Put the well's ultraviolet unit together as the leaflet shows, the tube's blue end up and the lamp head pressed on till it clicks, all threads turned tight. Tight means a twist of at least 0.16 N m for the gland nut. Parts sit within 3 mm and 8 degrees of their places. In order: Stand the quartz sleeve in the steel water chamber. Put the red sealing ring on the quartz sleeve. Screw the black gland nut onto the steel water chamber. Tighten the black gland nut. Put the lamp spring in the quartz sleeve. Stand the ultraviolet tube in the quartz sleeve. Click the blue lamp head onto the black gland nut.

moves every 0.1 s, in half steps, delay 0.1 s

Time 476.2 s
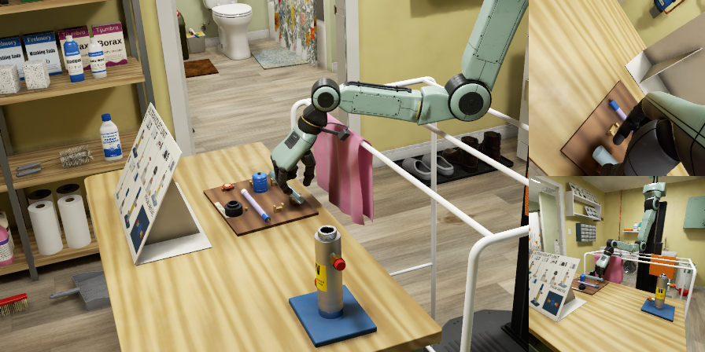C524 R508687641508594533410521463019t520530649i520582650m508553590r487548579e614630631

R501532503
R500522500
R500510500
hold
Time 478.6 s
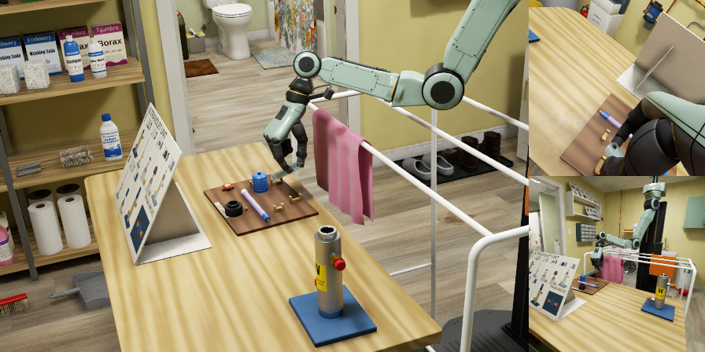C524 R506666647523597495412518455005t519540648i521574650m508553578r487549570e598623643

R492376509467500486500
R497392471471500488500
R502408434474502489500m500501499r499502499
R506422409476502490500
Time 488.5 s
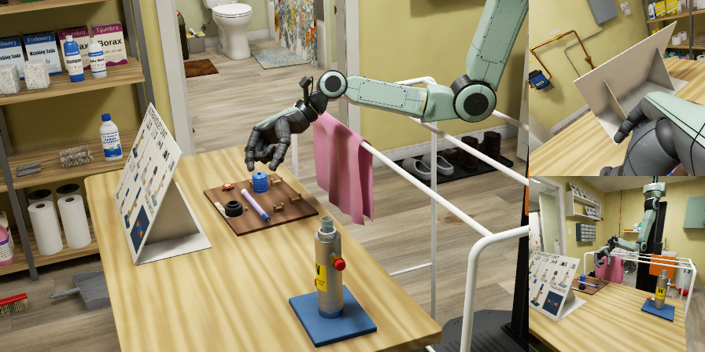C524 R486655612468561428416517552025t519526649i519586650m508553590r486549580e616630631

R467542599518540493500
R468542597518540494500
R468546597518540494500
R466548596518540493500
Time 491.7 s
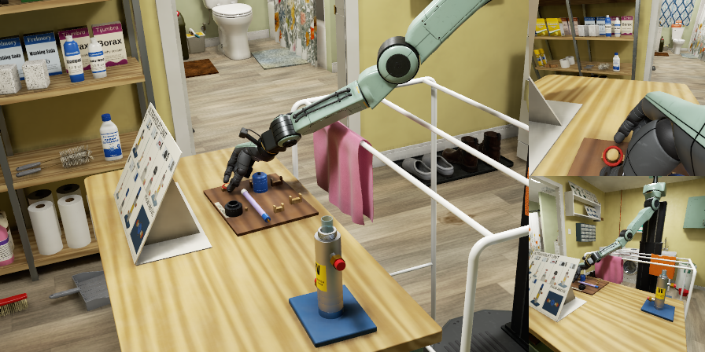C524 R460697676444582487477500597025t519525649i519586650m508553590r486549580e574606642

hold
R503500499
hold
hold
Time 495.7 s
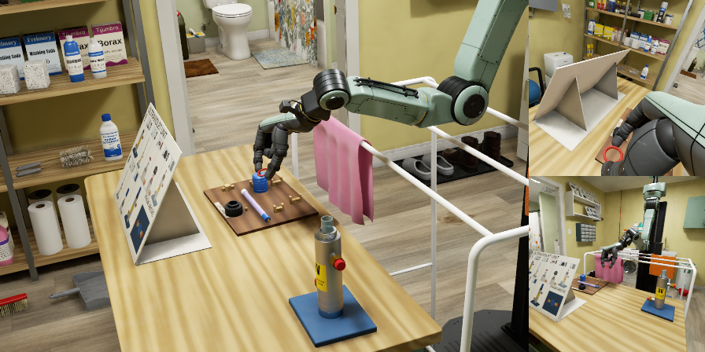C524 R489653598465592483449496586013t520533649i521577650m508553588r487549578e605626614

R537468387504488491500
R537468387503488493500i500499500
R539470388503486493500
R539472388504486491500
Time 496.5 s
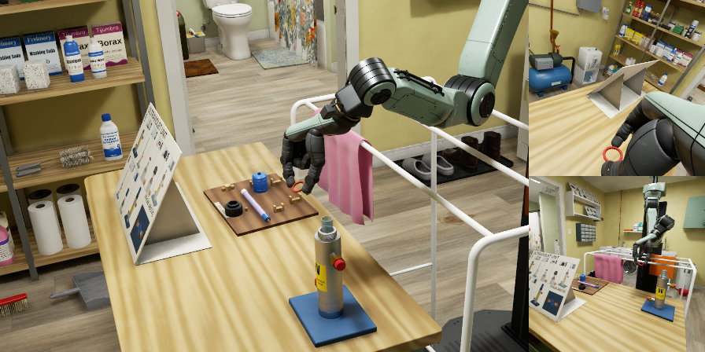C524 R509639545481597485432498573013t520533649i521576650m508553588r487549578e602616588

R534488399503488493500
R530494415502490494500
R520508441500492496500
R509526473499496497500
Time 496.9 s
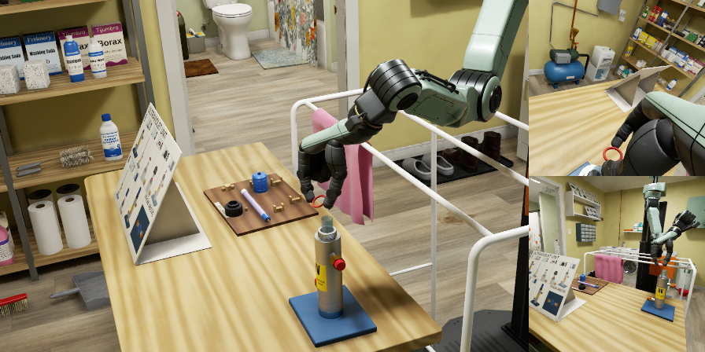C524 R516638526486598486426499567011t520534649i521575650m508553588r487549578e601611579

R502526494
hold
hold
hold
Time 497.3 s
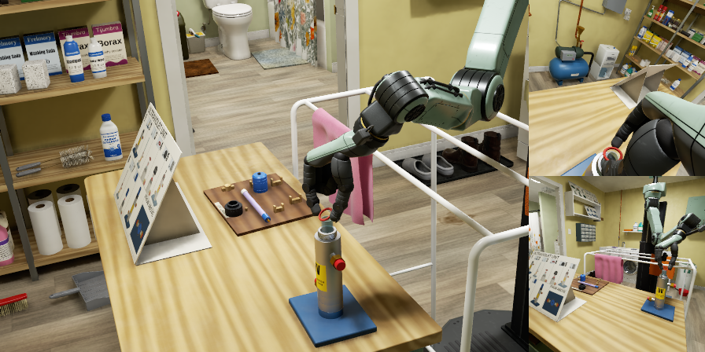C524 R517642522487598486425500566011t520534649i521575650m508553588r487549578e602610578

R500506500
R498512499503500499500
R500512500
R500508500
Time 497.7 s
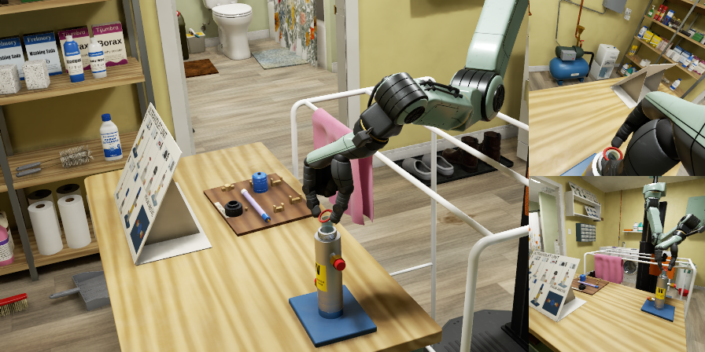C524 R517643522488598487425500566011t520534649i521575650m508553588r487549578e602610578

R505506504499500502500
R508502508497500503500
R507502509488500512500
R507504509478500521500
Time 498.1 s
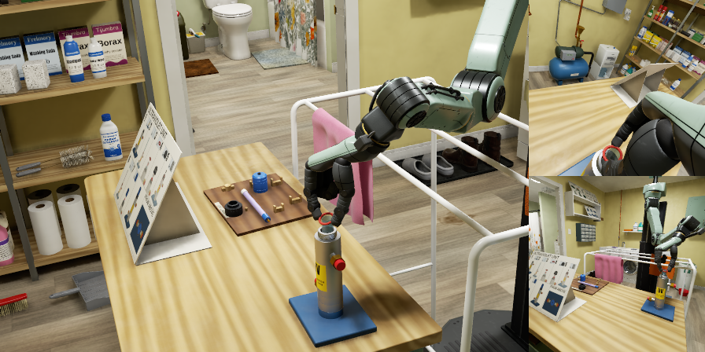C524 R518644523486598485425499566012t520534649i521576651m508553588r487549578e605614581

R508506508473500523500
R508506508473500523500
R506508507475500524500
R506508507475500522500t500502499i500498499
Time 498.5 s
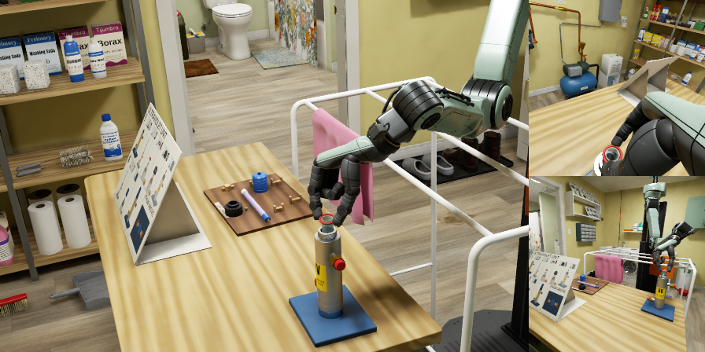C524 R519645524471590468425499566013t520532649i521577651m508553588r487549578e611621589

R505506504486500513500t500501500i500499500
R502502501496500505500t500501500i500499500
Rt499500500i500499500
Ri500500499
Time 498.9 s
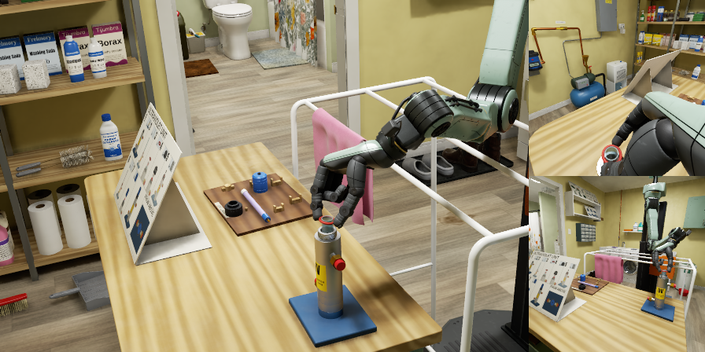C524 R519646524462583458425499566015t520531650i520579651m508553588r487549578e617625596

Rt500499500i500501500
Rt500497500i500503500
Rt500494499i499507499r500500501
Ri499507499m500500501
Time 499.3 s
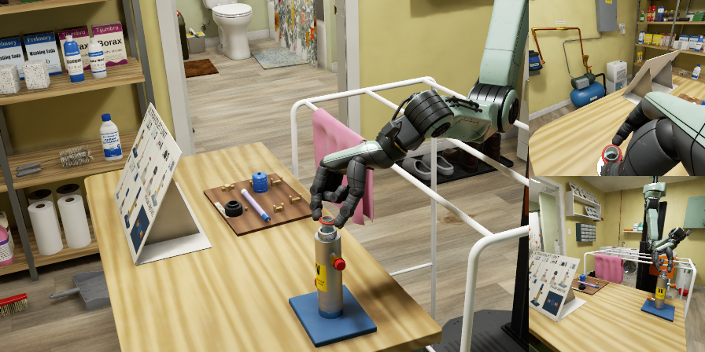C524 R519646524462583458425499566018t520530650i520580651m508553588r487549578e617625596

Rt500498499i499504499r500500501
Rr500500501
Rt500501500
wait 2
R509474510t500496500i500505500
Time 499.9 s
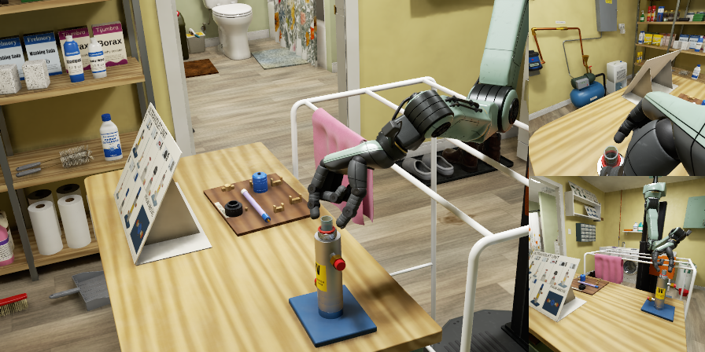C524 R519646524462583458425499566024t519526648i520586650m508553589r486549580e617625596

R516450524t500492500i500508500
R506450552503498497500t500492500i500507500
R489468582508496492500
R468500597510496491500
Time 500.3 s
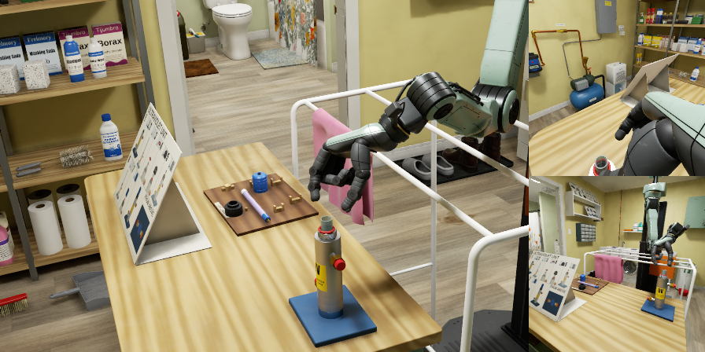C524 R521638530463583459425499566034t519519649i519593650m508553589r486549580e617626598

R452530597512496492500
R448544597513496490500
R450544598513496490500
R450544598515494491500
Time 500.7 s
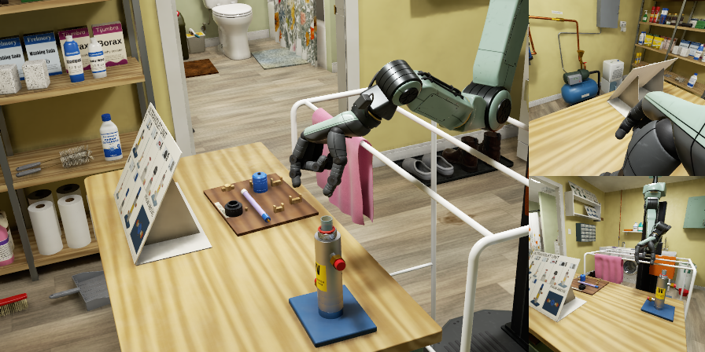C524 R510643555472590466422499562037t519518649i519594650m508553589r486549580e615628608

R450544598514494493500
R448546597512496492500
R448546597513496490500
R448544597515496491500
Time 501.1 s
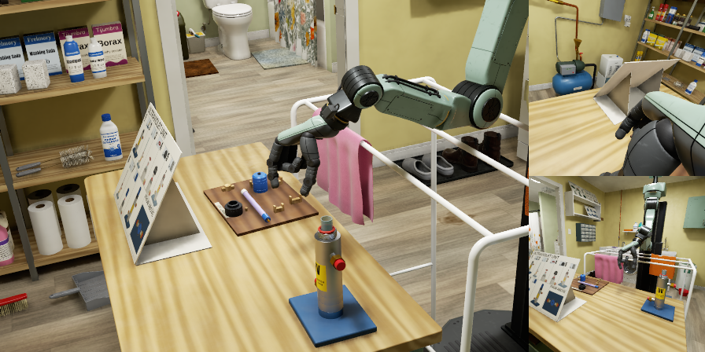C524 R499654577480594474419499558037t519518649i519594650m508553589r486549580e610628614

R449544596514496493500
R448544597514496493500
R450544598514496493500
R448544597514496493500
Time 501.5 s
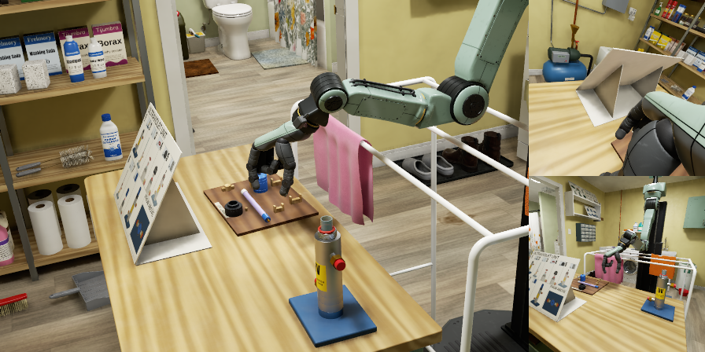C524 R489663596487597482417499555037t519518649i519594650m508553589r486549580e605626618

R449544596514496493500
R449542596514496493500
R450542592512496492500
R455538581512496492500
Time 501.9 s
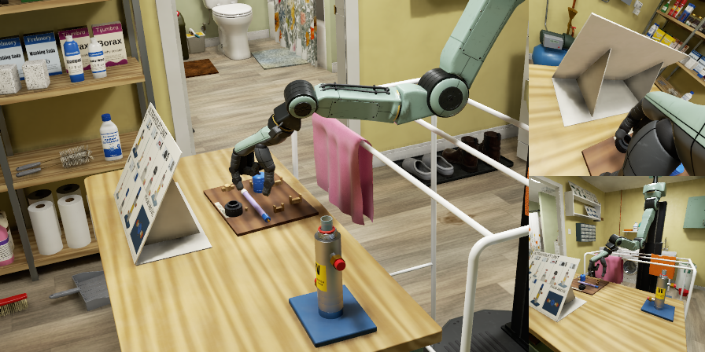C524 R478673618494599491415500552037t519518649i519594650m508553589r486549580e595622623

R462530569510496496500
R472522551508498497500
R481516535505498498500
R490508518504498500500
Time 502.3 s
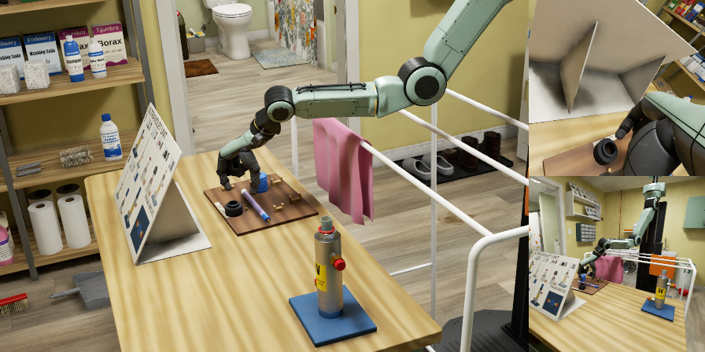C524 R470681635500600498413501549037t519518649i519594650m508553589r486549580e584616627

hold
hold
hold
hold
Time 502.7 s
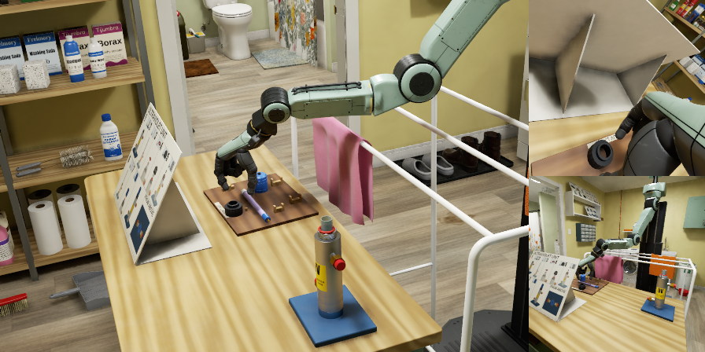C524 R468682637500600500413500549037t519518649i519594650m508553589r486549580e582614628

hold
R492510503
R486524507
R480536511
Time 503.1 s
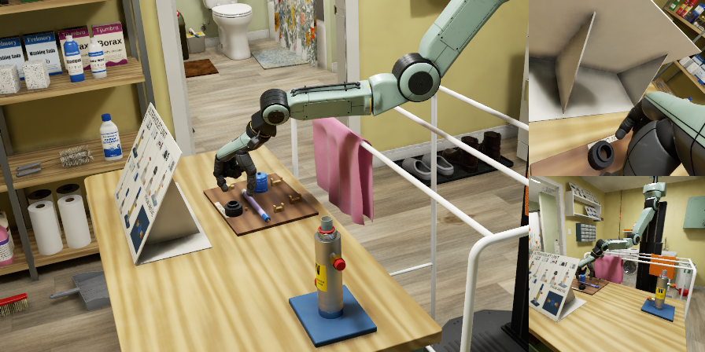C524 R467684638501600500413500549037t519518649i519594650m508553589r486549580e580613628

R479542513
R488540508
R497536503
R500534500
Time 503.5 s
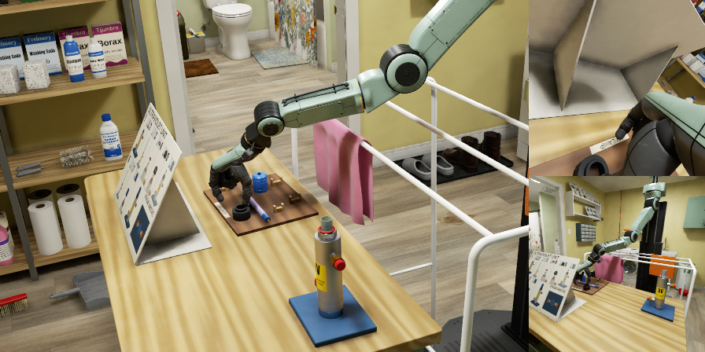C524 R463691639500600500413501549039t518515648i519594650m508553589r486549580e575608629

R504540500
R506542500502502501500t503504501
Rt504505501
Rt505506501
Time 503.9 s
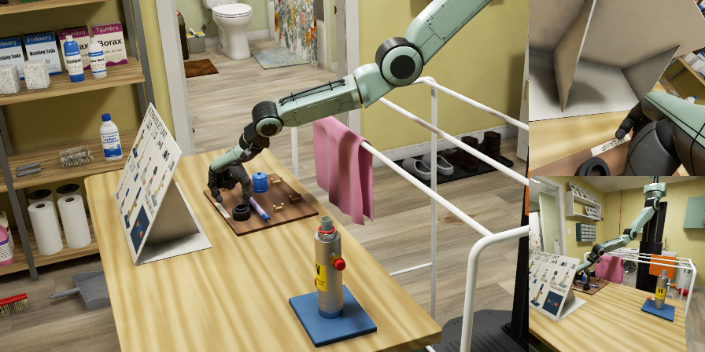C524 R463691639501600499413502549041t516514648i519594650m508553589r486549580e570604629

Rt507507502
R510538502t507508502
R508524501t508508502
R508508501t508508501
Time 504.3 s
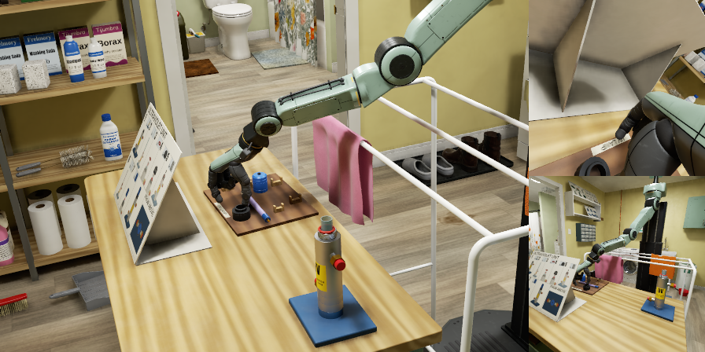C524 R463691639502600498413503549039t517515649i519594650m508553589r486549580e570604629

R504484500t507507501
R503460499t506506500
R503438499t500500499
R505438498t496496499
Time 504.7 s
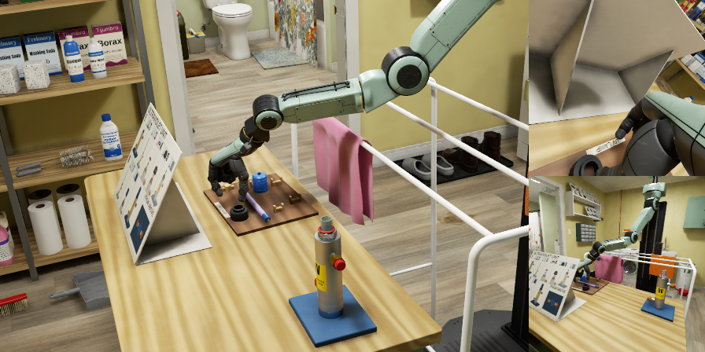C524 R464685639501600500413501549032t525523649i519594650m508553589r486549580e576609629

R508456491499504502500
R511482483500508500500t497497500
R517514475501512498500
R523540471501512498500t499499500
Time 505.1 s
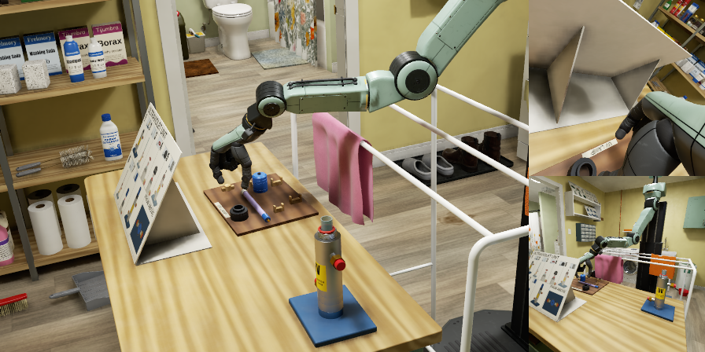C524 R466677637499600500415500553036t520518649i519594650m508553589r486549580e580612628

R518552477500508500500
R509554489500504500500
R503554497500502500500
R500546500
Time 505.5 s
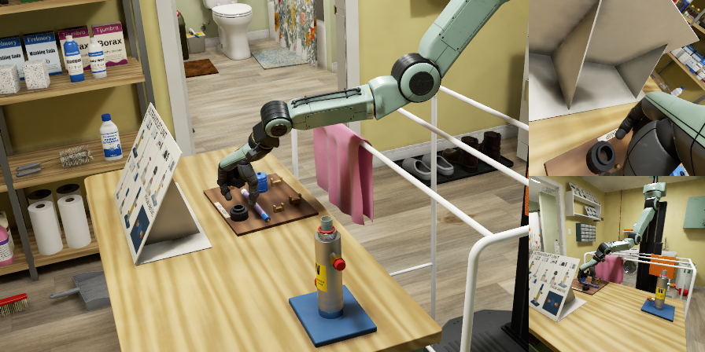C524 R469689633500600500418500558036t520518649i519594650m508553589r486549580e581613625

R500536500
R500524500
R500510500
hold
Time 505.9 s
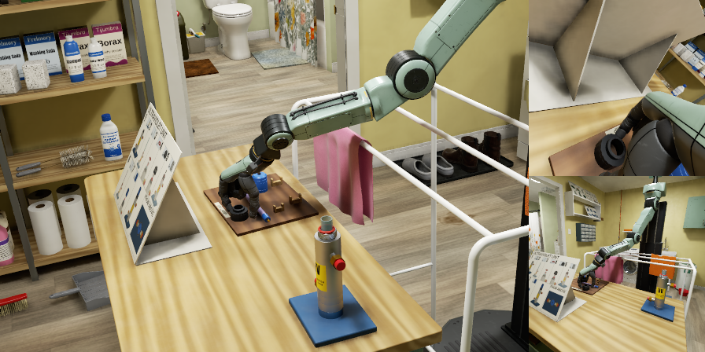C524 R469696633500600500418500558036t520518649i519594650m508553589r486549580e578611625

hold
R500486500
R498468499500498500500
R496452498500492500500
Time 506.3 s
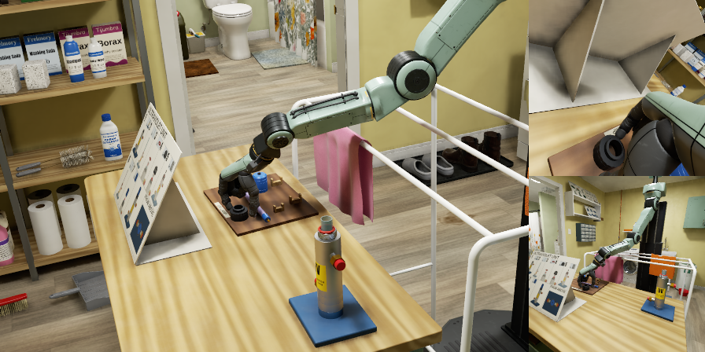C524 R469694633500600500418500558036t520518649i519594650m508553589r486549580e578611625

R494450500500486500500
R494480500500486500500
R496516500500490500500
R498536499
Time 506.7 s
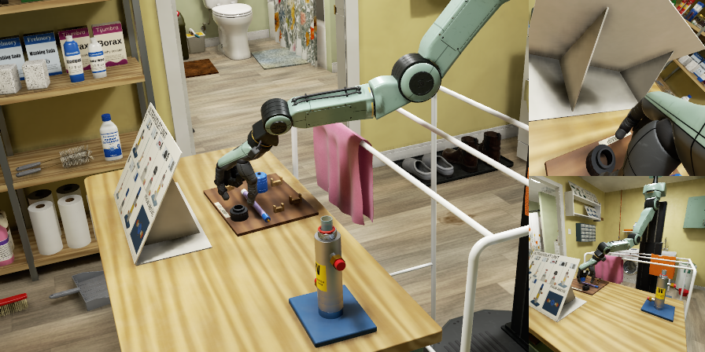C524 R468687633500600500413500550036t520518649i519594650m508553589r486549580e581613626

R498540499
R500534500
R502524501
R500512500
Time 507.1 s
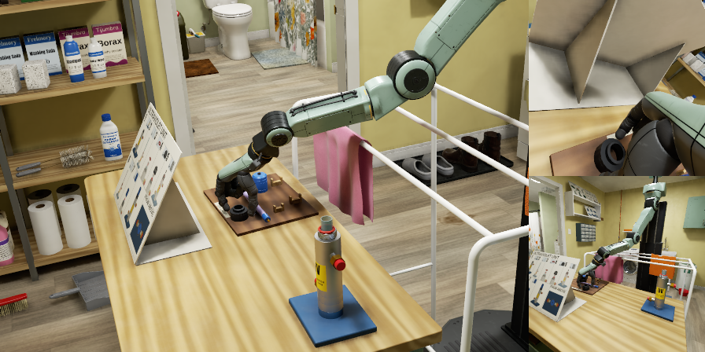C524 R468695633500600500413500549036t520518649i519594650m508553589r486549580e578611626

hold
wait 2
Rt500502500i500499500
Rt500505500i500495500
hold
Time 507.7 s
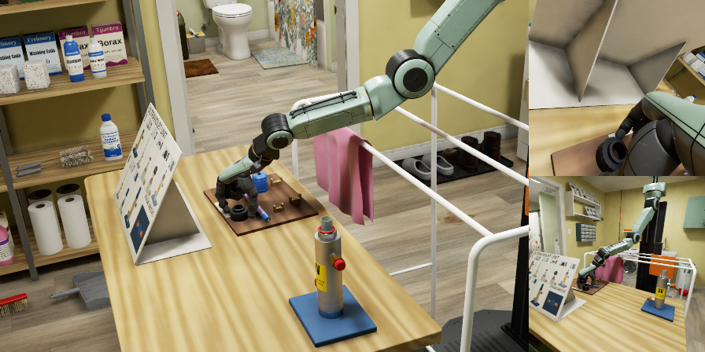C524 R468696633500600500413500549035t520519649i519593650m508553589r486549580e578611626

Rt500504500i500496500
Rt500504500i500496500
Rt500504500i500496500
Rt500499500i500500501
Rt500505499i501495499m500500499r500500499
Rt501511498i502489498m500500496r500500496
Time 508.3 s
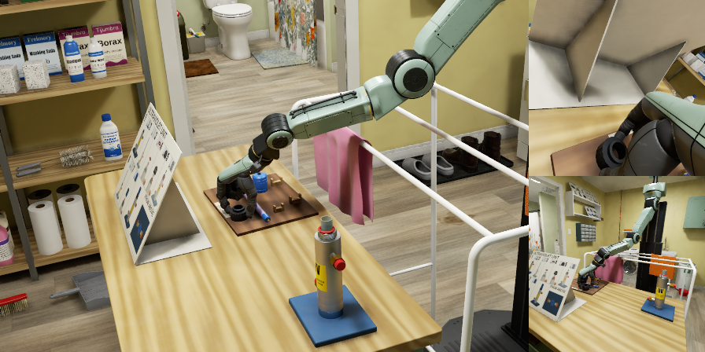C524 R468696633500600500413500549028t520523649i519589650m508553589r486549580e578611626

Rt501515497i502485497
R501494498m500500496r500500496
R502470496500498500500t501516497i501485497m500500496r500500497
R504444491500494500500m500500496r500500497
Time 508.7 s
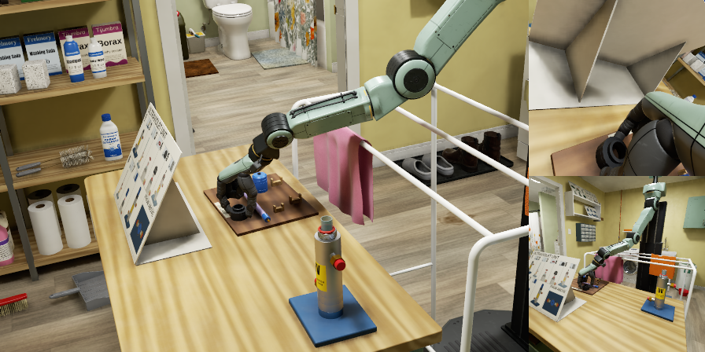C524 R468694632500600500413500549025t519525648i520587650m508553583r487549574e579612626

R512436471500482500500m500500496r500501497
R523442451500472500500m500500496r500501497
R528446440501466498500
R535440423499456497500m500501497r500501497
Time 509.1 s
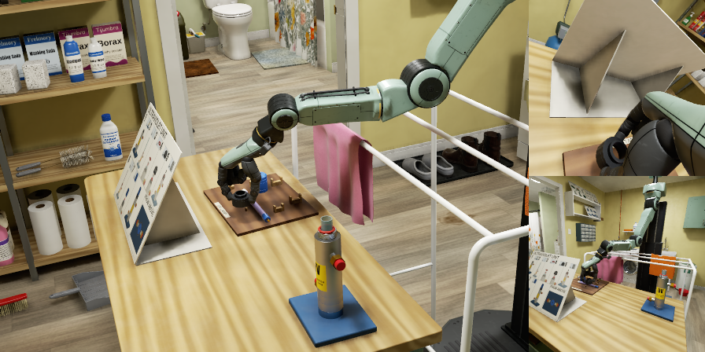C524 R472680623499600501405499531025t519525648i519587650m508553578r486550571e588618625

R540434411499448497500
R542434405498444499500
R542436401498442499500m500500499r500501499
R545440399499442497500
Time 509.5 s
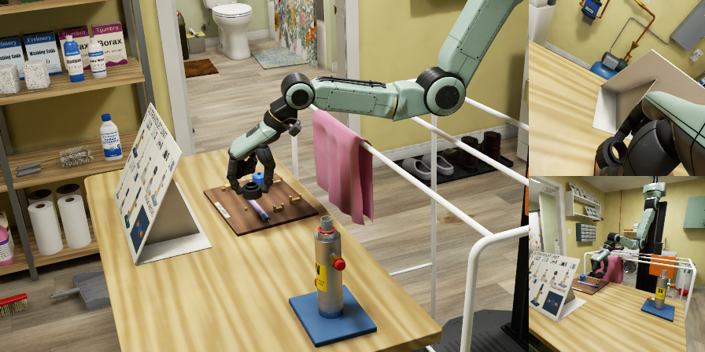C524 R480667605499600500400499496026t519525648i519587650m508554576r486551568e595622623

R544442397499440497500
R544446397499440497500
R546448396499440497500
R547450394499438497500
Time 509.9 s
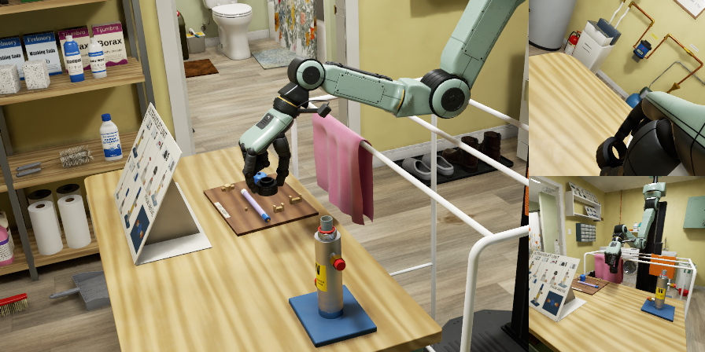C524 R492653580499600501415500448026t519525648i519587650m508554576r486551568e596622618

R545450393499438497500
R545454393497438497500
R545458393497438497500
R547462394499438497500
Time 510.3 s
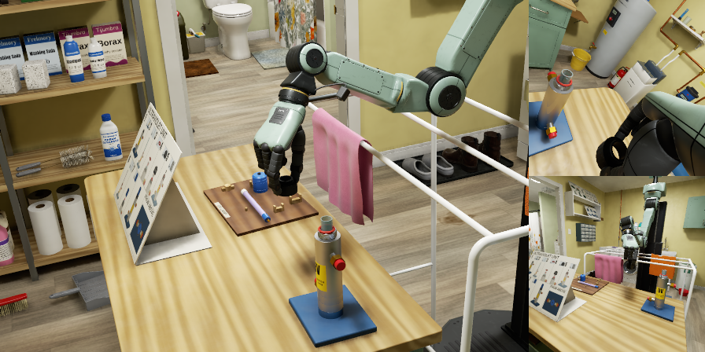C524 R501644559499600501443500418026t519525648i519587650m508554576r486551568e591619613

R548464392498438499500
R547470394498438499500
R545476398499440497500
R539484408499448497500
